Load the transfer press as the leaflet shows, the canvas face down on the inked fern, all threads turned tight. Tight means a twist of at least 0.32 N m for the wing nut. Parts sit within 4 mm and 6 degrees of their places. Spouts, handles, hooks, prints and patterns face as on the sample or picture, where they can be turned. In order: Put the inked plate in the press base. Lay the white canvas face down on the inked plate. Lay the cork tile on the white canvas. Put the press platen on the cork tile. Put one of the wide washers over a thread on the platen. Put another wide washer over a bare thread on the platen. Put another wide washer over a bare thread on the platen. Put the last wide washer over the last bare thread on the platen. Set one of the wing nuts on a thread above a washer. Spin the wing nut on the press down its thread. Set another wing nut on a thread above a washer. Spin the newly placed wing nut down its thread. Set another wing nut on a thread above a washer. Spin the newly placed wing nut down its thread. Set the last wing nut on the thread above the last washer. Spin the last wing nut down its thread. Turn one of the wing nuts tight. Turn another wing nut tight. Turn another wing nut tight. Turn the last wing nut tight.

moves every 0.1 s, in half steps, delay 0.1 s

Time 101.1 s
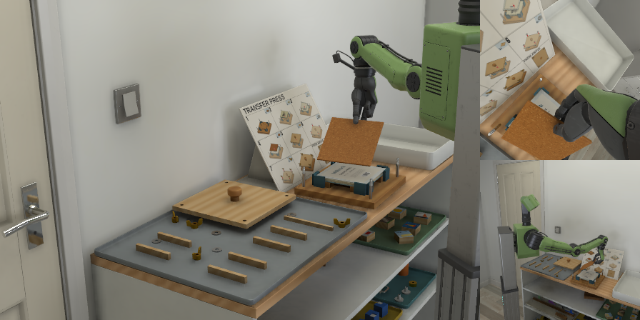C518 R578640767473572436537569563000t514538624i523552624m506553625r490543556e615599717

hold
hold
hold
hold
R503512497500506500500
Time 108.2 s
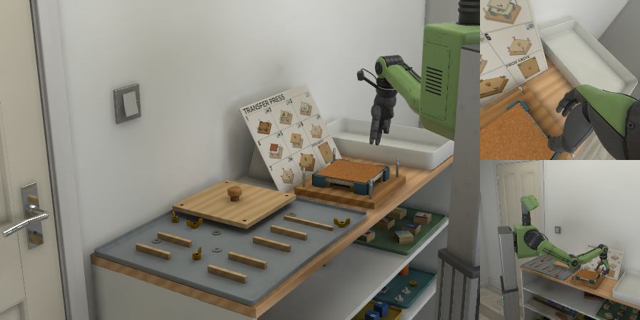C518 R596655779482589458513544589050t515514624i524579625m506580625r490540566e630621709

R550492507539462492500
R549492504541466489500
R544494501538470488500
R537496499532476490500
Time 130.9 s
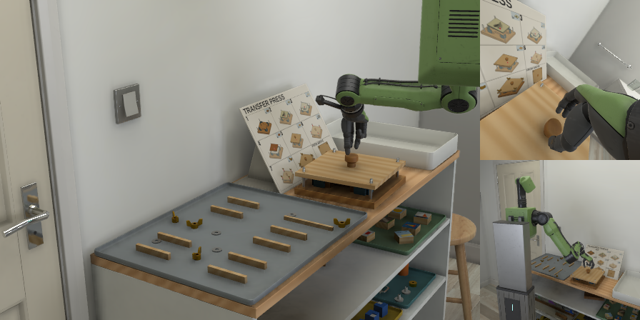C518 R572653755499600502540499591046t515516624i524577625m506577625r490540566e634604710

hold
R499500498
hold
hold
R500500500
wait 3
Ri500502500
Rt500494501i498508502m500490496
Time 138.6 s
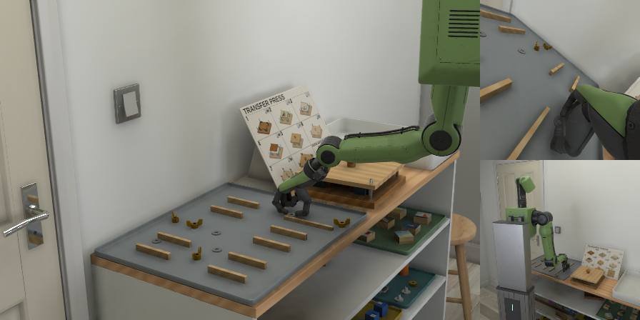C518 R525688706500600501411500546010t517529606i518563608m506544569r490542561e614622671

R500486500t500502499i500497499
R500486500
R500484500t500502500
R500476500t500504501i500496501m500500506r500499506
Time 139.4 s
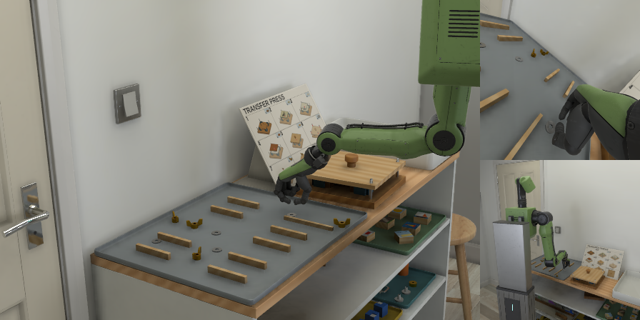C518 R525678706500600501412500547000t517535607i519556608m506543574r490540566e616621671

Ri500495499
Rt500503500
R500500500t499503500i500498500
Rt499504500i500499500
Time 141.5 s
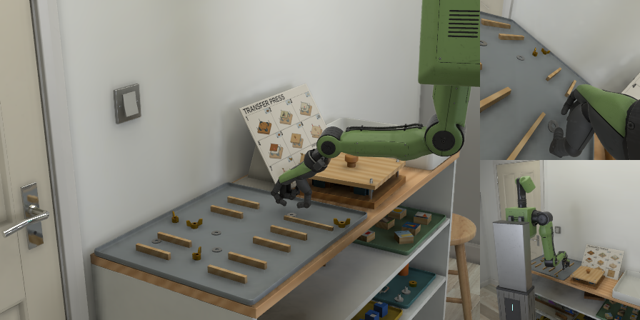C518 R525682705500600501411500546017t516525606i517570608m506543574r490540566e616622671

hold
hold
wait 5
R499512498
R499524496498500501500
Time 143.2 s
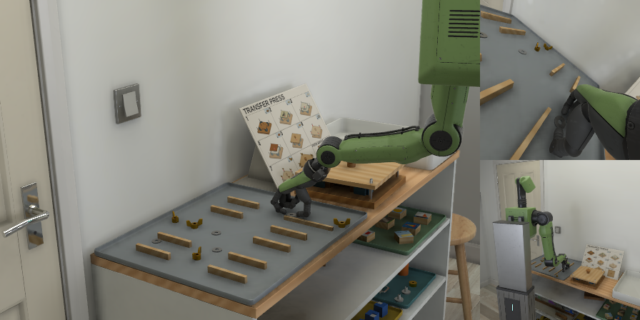C518 R525688705499600500411499546017t516525606i517569607m506543574r490540566e614621671

Rt501504501i500497501
Ri500496501
R502506499t501504500i501496500
Ri501495500
Rt500502500
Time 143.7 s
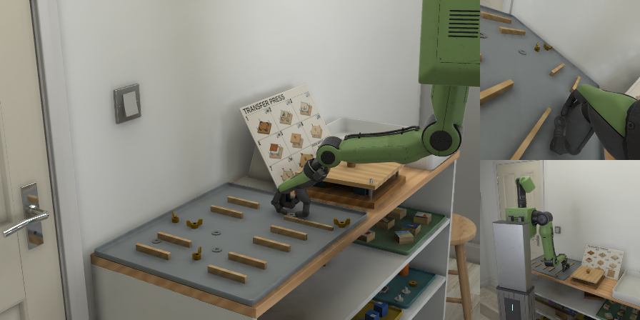C518 R525688705500600500411499546011t517528606i518565607m506543574r490540566e614622671

Ri500496501
Rt500499500i500499500m500500499
Rt500501499i500499499m500500497r500500497
hold
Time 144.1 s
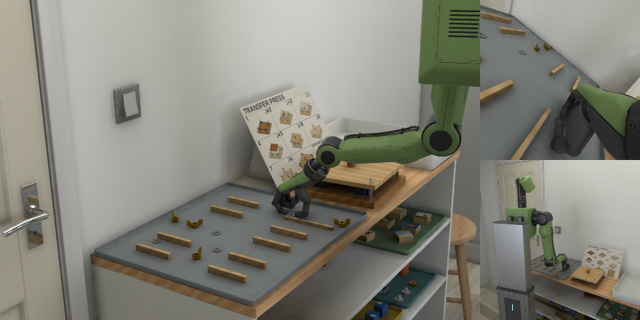C518 R525688705499600500411499546010t517528606i518563607m506543574r490540566e614622671

Rt500503500i500497500m500500497r500500497
Rm500500497r500500497
hold
Rt501503499m500500497r500501497
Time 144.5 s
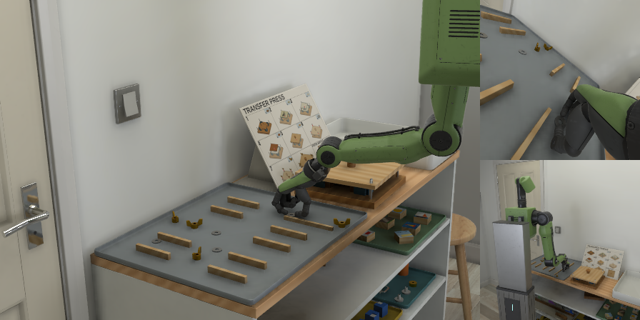C518 R525688705499600500411499546009t517529607i518563608m507543570r490540562e614622671

hold
R502506499
R502502499
R502496499
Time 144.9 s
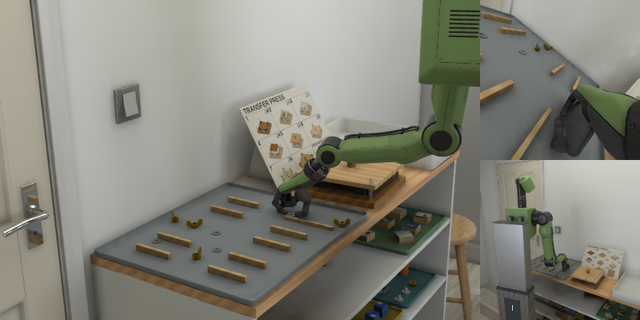C518 R525688705500600500411500546009t517529607i518563608m507543567r490541559e614622671

R502490499
R501486502
R500484500
R500484500
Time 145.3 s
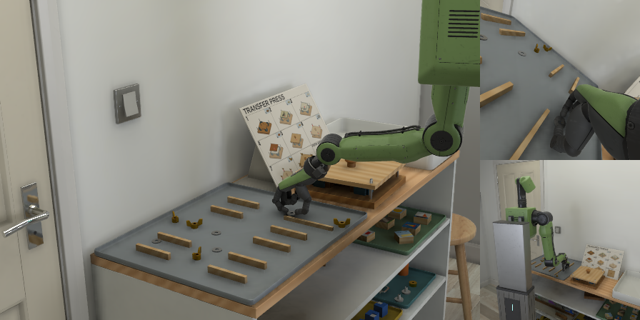C518 R525686705500600500411500547009t518529607i518563608m507543567r490541559e615622671

R500476500
R500470500
R500466500500500500500
R500468500
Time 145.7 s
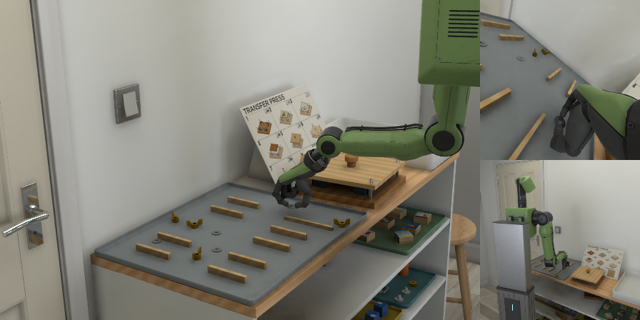C518 R525680705500600501412500547009t518529607i518563608m507543567r490541559e616622671

R500478500
hold
hold
R500500500500500500500
R502498499
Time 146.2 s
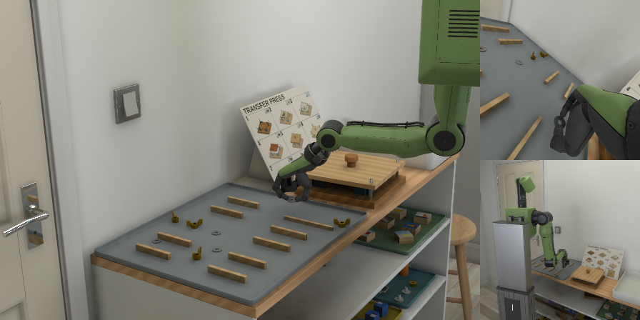C518 R525677705500600501412500547009t518529607i518563608m507543567r490541559e616622671

R513492500501502504500
R528484504502506508500
R555480516503508510500
R578480528506508513500
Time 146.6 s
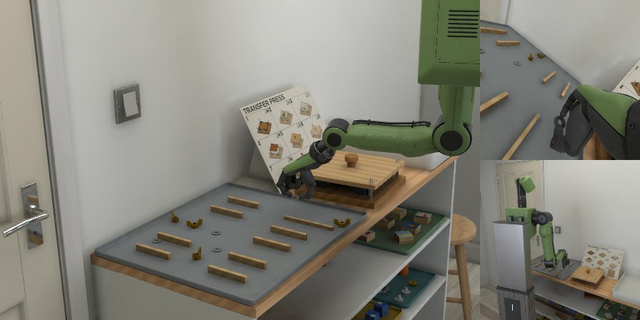C518 R533674707495600503414494551009t518529607i518563608m507543567r490541559e625621672

R598480541510506514500t499502499i501496498m500501499
R609478548512500513500
R608474546512494513500
R600470538510486512500
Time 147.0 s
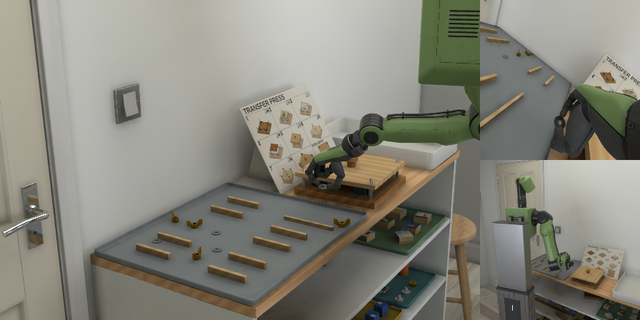C518 R553669716486598510415483549009t517529607i518563608m507544566r490541559e651611683

R586468528505480509500
R569466519502476508500
R552466513498472507500
R541468512495472504500
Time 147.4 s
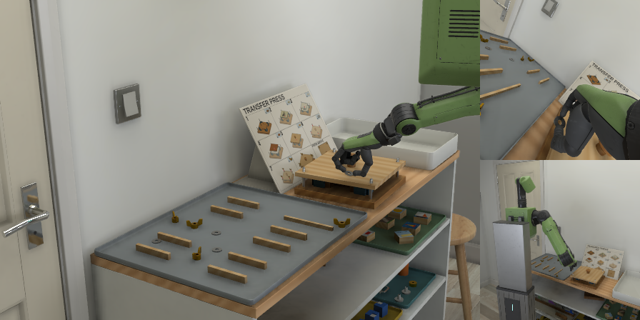C518 R569661721478597507408476531009t517529607i518563608m507544566r490541559e667590703

R542482527493474498500
R550496545493476492500
R559508570493480485500
R565512589494484481500
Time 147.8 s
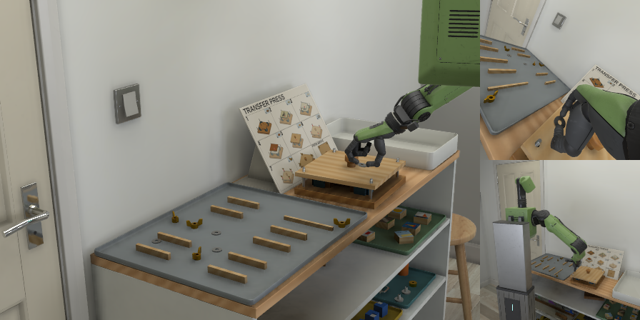C518 R578660729482598500403483518009t517529607i518563608m507544566r490541559e665569722

R567510601495490478500
R567504603496492480500
R569500600495496483500
R570496591493502485500
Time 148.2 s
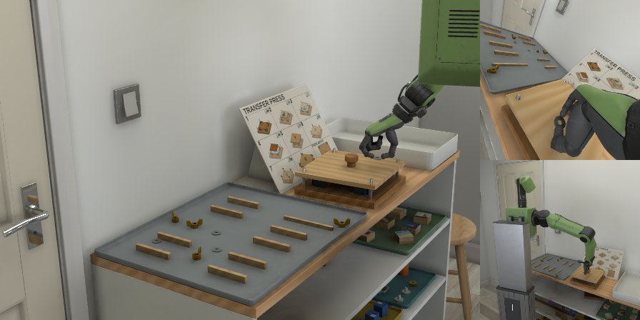C518 R593662750496600495401497512009t517529607i518563608m507544566r490541559e656555734

R567496575493506490500
R564500558494510495500
R552506538498512501500
R539508524501512502500
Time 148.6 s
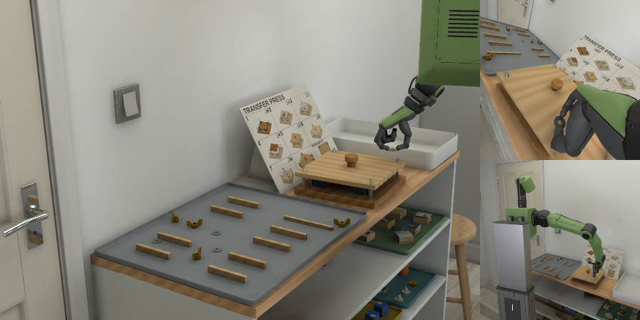C518 R607662763500600490402502518009t517529607i518563608m507544566r490541559e656554734

R520506511501506502500
hold
hold
hold
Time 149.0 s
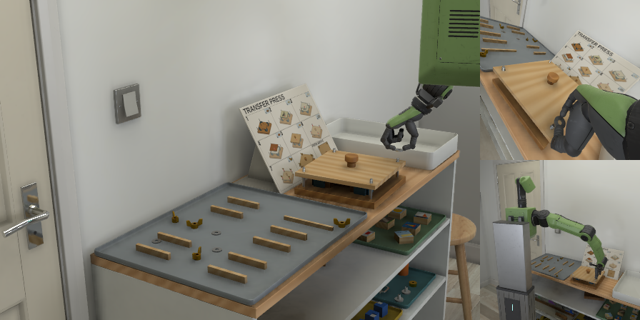C518 R609662765499600491402501521009t517529607i518563608m507544566r490541559e657555733

hold
hold
hold
hold
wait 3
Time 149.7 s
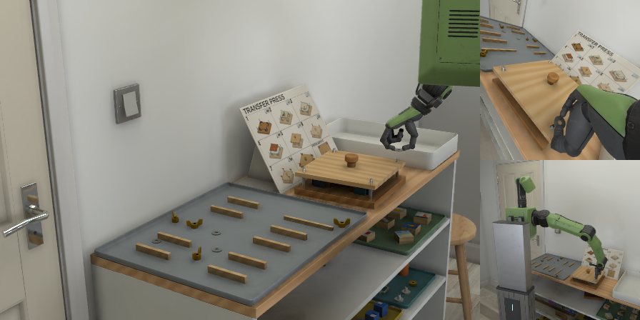C518 R609662765499600491402501521009t517529607i518563608m507544566r490541559e657555733

R499504498500506500500
R499508498502510499500
R499510498502510499500
R499510498502510499500
R499510496502510499500
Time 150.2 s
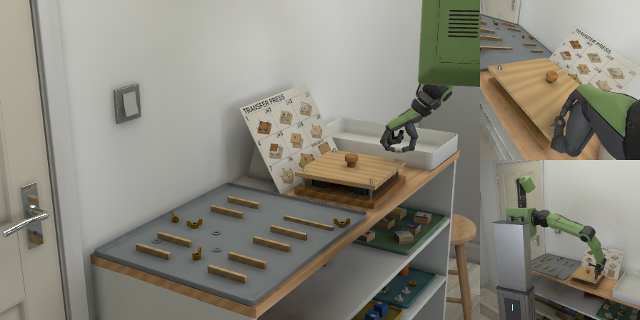C518 R609664765498600492404501527009t517529607i518563608m507544566r490541559e659557732

R499510496502512499500
R497508499500512500500
R497508499500510500500
R499510498502512499500
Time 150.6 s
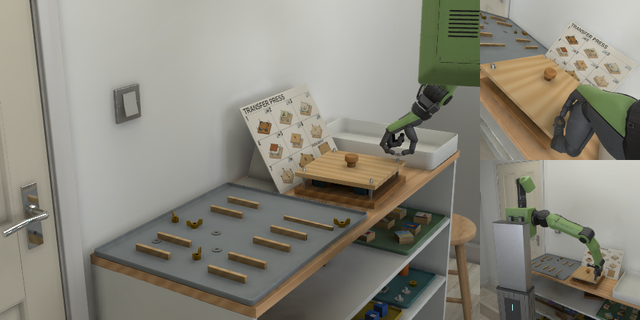C518 R609666764498600493406501535009t517529607i518563608m507544566r490541559e660559730

R499512498502516499500
R500508500500514500500
R500506500500510500500
R500506500502506499500
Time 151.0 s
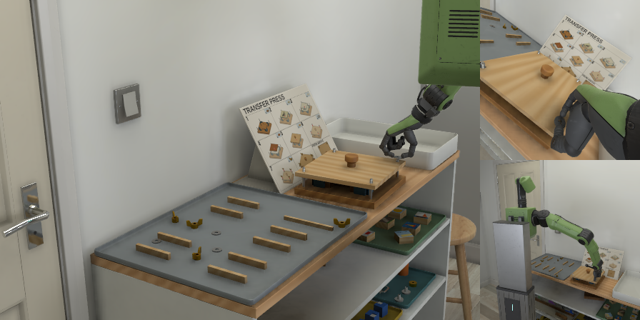C518 R609668764498600493410501544009t517529607i518563608m507544566r490541559e661561729

R499506498502506499500
hold
R500500500500502500500
hold
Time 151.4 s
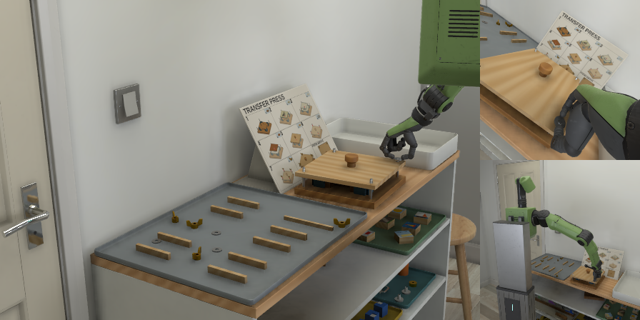C518 R609669764498600494412501547009t517529607i518563608m507544566r490541559e662562728

hold
hold
R499506498501506502500t500501499i500498499
R499510498501510502500t500500499i500500501
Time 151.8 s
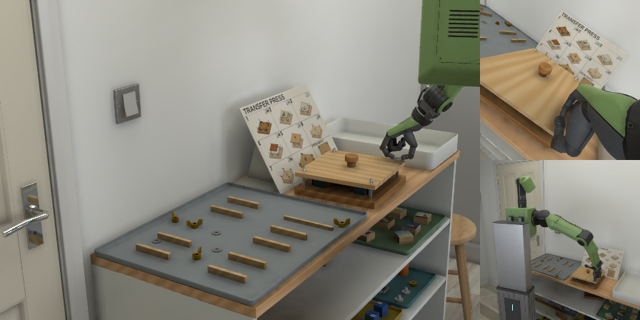C518 R609669764497600494413500549009t517529607i518563608m507544566r490541559e662562728

R500508500501508502500t500498500i500502500
Rt500497501i500503500
R500496500499496498500t499494500i499506499m500500502r500500501
R500490500499490498500t500496500m500499504r500499504
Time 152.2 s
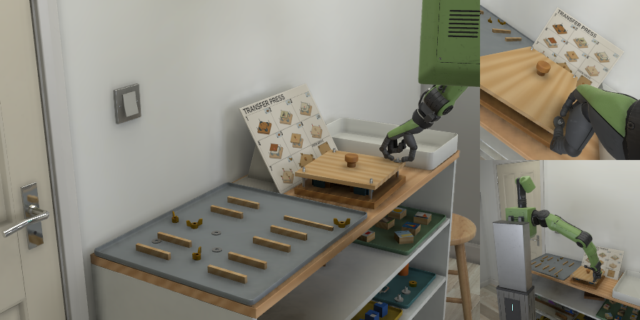C518 R609670764497600495414500551015t517526607i518567608m507544567r490541559e663564727

R498486501499488498500m500499505r500499505
R500486500497486499500m500500505r500499504
R499486498497486499500r500500503
R499488498497488499500m500500502
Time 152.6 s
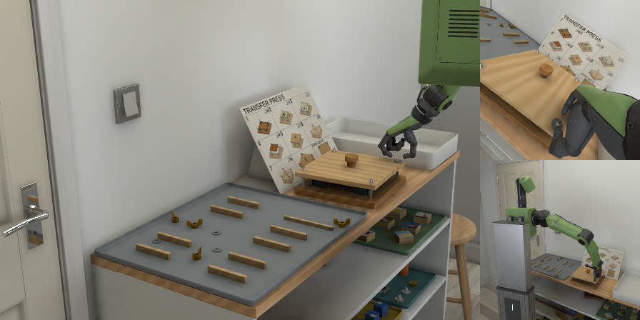C518 R609667764498600493409501542018t517524607i517569608m506544573r490540565e661560730

R499488498497488499500
R500486500497484499500m500500501
R499484503499482498500
R499484503498482501500
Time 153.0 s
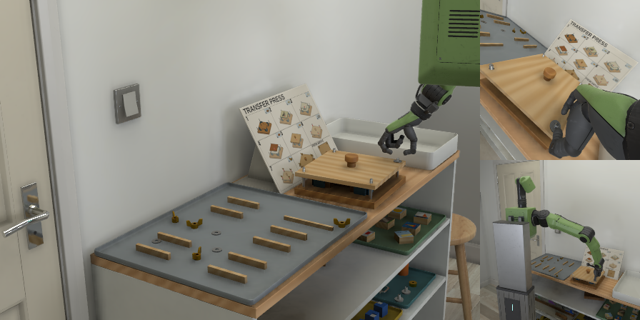C518 R609665764500600492405503532018t517524607i517569608m506544574r490540566e658556732

R500484500498480501500
R499482498498478501500
R499480498498478501500
R500482500496480499500
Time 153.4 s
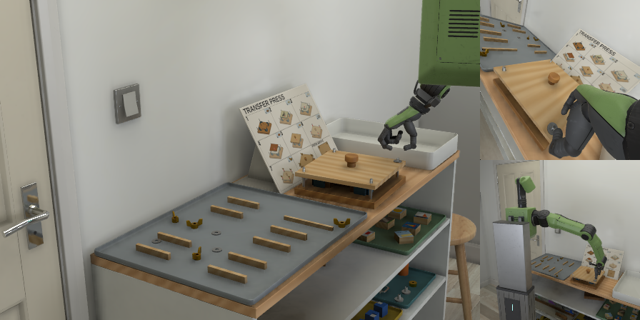C518 R609661764501600490401503517018t517524607i517569608m506544574r490540566e655553735

R499484498496482499500
R499486498498484501500
R499490498
hold
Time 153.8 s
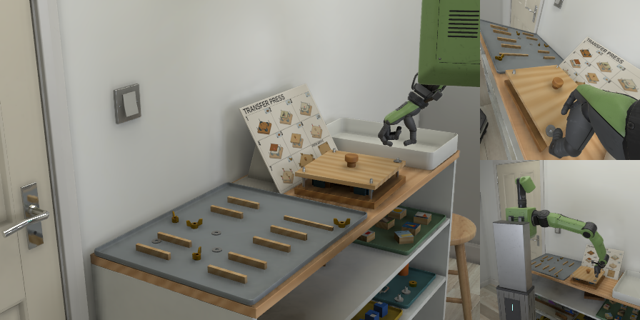C518 R609658764502599489400503506018t517524607i517569608m506544574r490540566e653550736

hold
hold
hold
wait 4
R478494496499498498500t500497499i500503500
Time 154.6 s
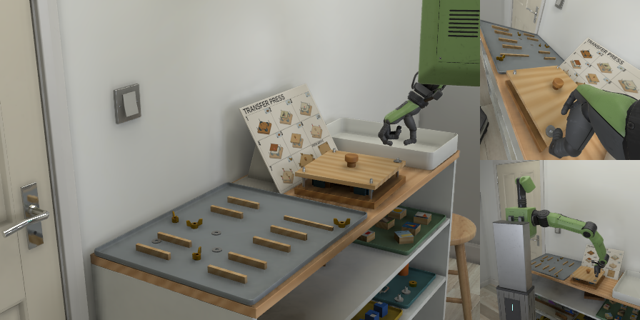C518 R609658764502599489400503506018t517524607i517569608m506544574r490540566e653550736

R454488493t498489503i498512504
R429484493503500503500t498486511i498519516
R412484492509504510500t499484516i499514516
R404484488515510514500t502489513
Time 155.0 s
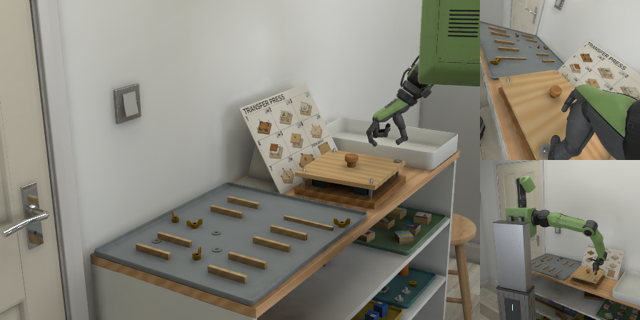C518 R595655763500600492400500507042t515509618i515588623m506544574r490540566e649548739

R404482486516514518500t500494506i500503503
R408480480517518522500t500498502i500503501
R411480475515520522500t499499500
R416478474513522523500t500499500
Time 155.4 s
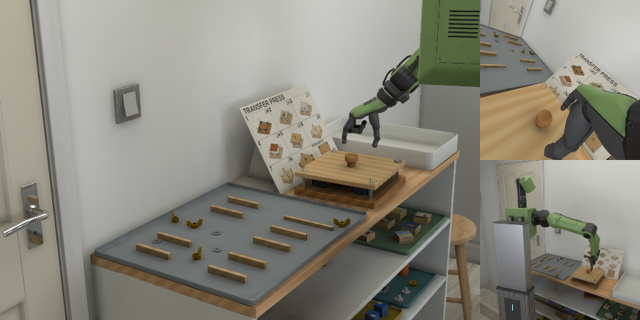C518 R575651759486599504403485518050t516503624i515592625m506544574r490540566e652555736

R419474475513524523500t499499500
R420472477511526522500
R422470478510526520500
R425472479507526517500
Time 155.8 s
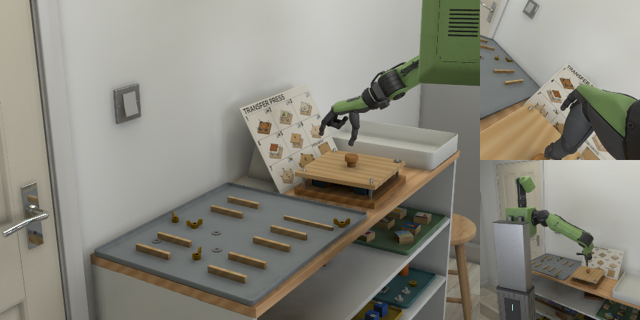C518 R558645755473595516411469534051t515502624i515592625m506544574r490540566e655571728

R425470479505528515500
R425470479502528512500
R425470479501528510500
R426470477498526507500
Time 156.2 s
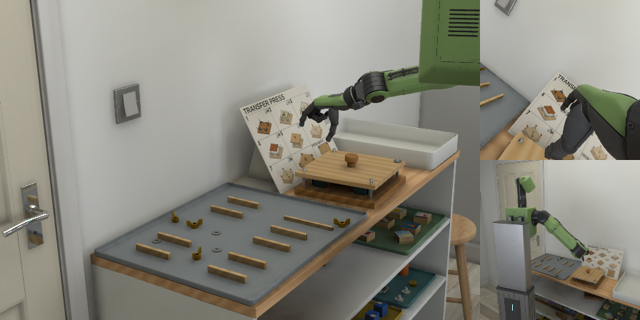C518 R542639751468592524423460550051t515502624i515592625m506544574r490540566e648592717

R423470474493524504500
R419472469490520501500
R418472465488516495500
R414470458485512492500
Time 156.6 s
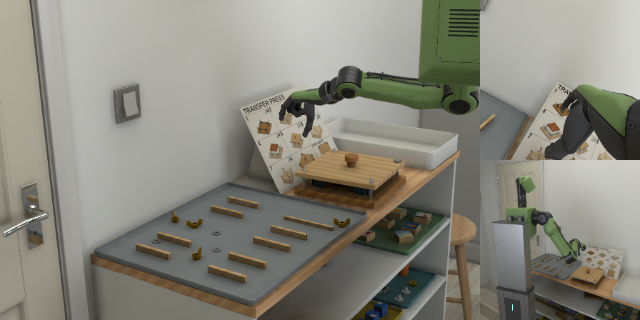C518 R525633744472593522432464564051t515502624i515592625m506544574r490540566e628609704

R409470451482506489500
R402468440480498483500
R398464435479490479500
R398460433483482478500
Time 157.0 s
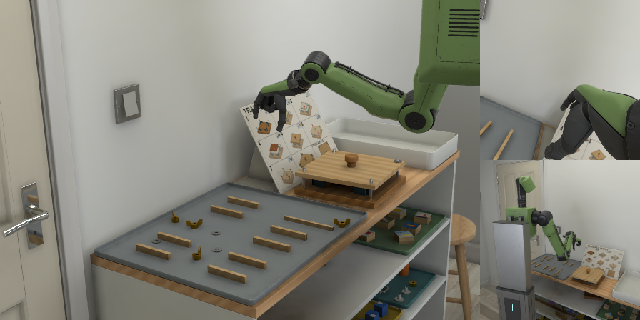C518 R505626732483598508428481567051t515502624i515592625m506544574r490540566e597613693

R403462438485478478500
R419470456489478478500
R437482478494480481500
R460496498498486488500
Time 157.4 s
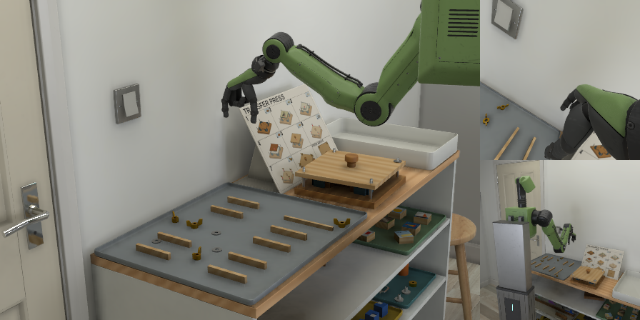C518 R488620722498600499417499556051t515502624i515592625m506544574r490540566e572604689

R479504507502492493500
R492506507
R499502503500500500500
R500500500
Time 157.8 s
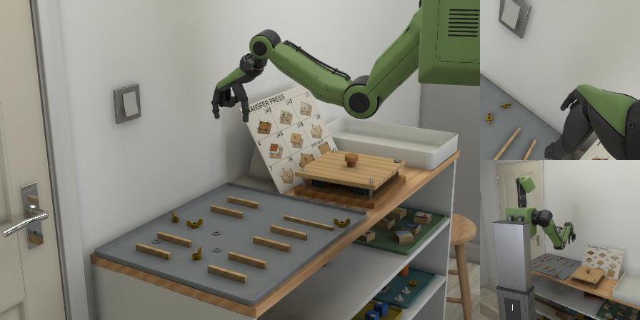C518 R485621723501600499415502553051t515502624i515592625m506544574r490540566e569602689

hold
B500500501
B500500508
B500500522
R499500498 B500500539
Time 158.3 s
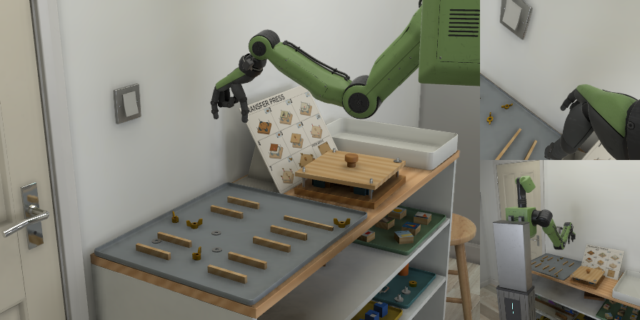C518 R483621720501600499414501551051t515502624i515592625m506544574r490540566e567602688

B500500554
R496500495 B500500564
B500500570
B500500572
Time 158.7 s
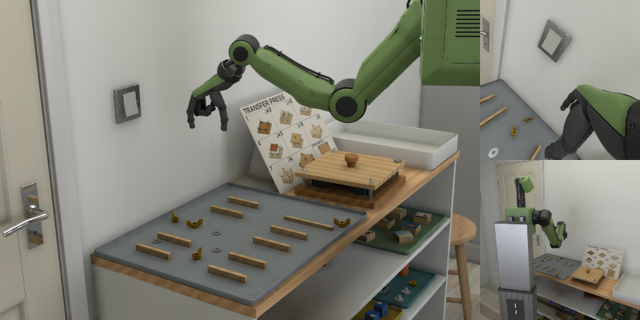C518 R464621689501600499405501532051t515502624i515592625m506544574r490540566e555602677

B500500570
B500500564
B500500554
B500500541
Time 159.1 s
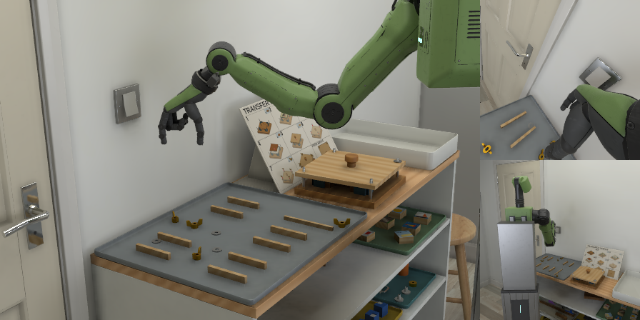C518 R454621663501600500401502516051t515502624i515592625m506544574r490540566e544602664

B500500526
R501500504
hold
hold
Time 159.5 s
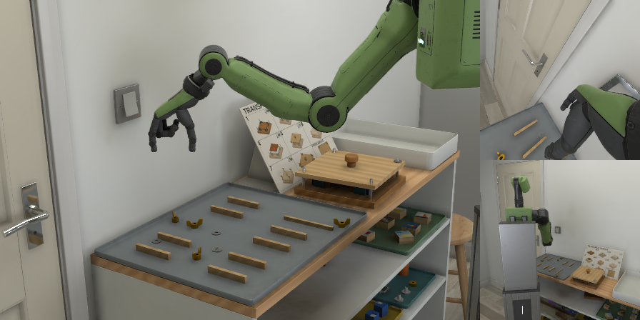C518 R452621656501600500401501512051t515502624i515592625m506544574r490540566e542602661

R502500499
hold
hold
hold
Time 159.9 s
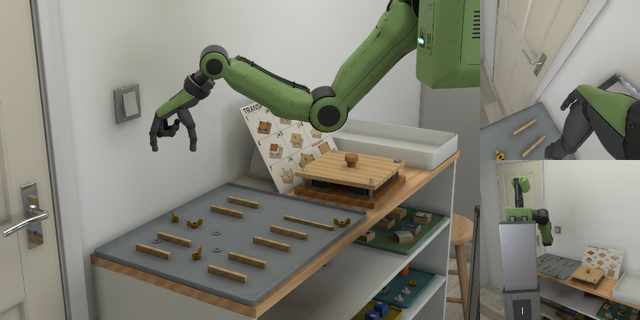C518 R452621656501600500401501512051t515502624i515592625m506544574r490540566e542602661

hold
R500504500
R500514500e500514500
R500528500e500530500
R500542500e500542500
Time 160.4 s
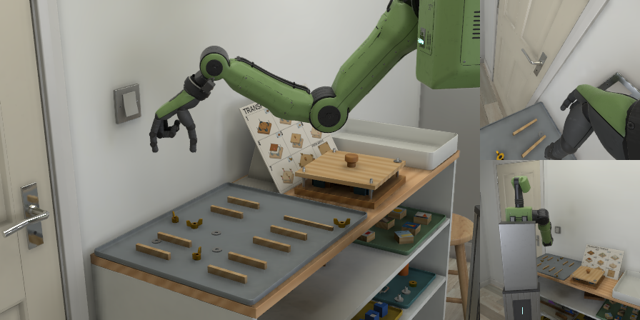C518 R452623656501600500401501512051t515502624i515592625m506544574r490540566e542605661

R500552500e502546499
R500552500e502546499
R500548500e502544499
R499542498e500542500
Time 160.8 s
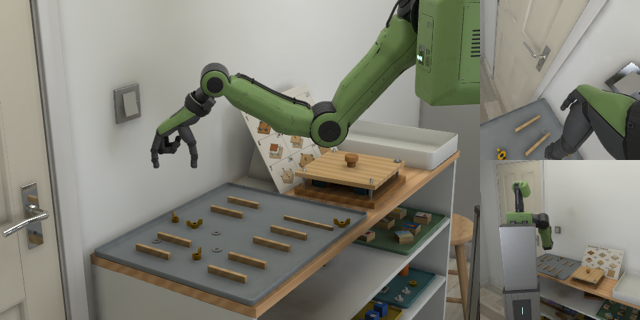C518 R452634656501600500401501512051t515502624i515592625m506544574r490540566e543615661

R500542500e500542500
R500540500e500542500
R500540500e500542500
R500540500e500542500
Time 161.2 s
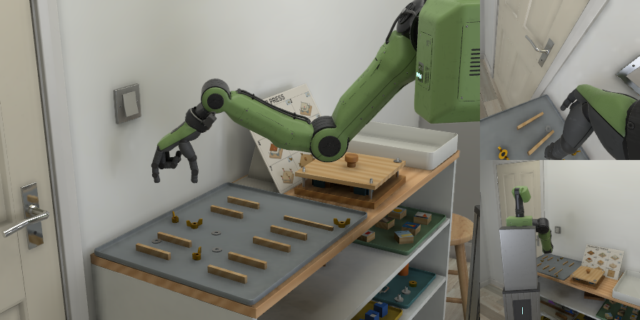C518 R452643656501600500401501512051t515502624i515592625m506544574r490540566e543624661

R500538500e500542500
R500540500e500542500
R500536500e498540501
R500526500e496534499
